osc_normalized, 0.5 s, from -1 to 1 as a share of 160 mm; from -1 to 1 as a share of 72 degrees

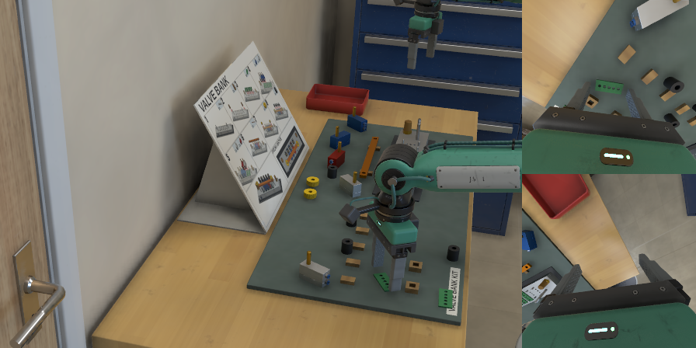R 704 -51 151, 0 0 -100, 0 -100 0, 110. L 384 767 34, 0 0 -100, 77 -64 0, 68. Base. Camera -92 1880 837, 50 -74 -46, -82 -57 2

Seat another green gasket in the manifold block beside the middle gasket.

[0.000, 0.000, 0.000, 0.000, 0.000, 0.000, -1.00, 0.002, 0.001, -0.070, 0.000, 0.000, 0.000, -0.24, 0.000, 0.000, 0.000]
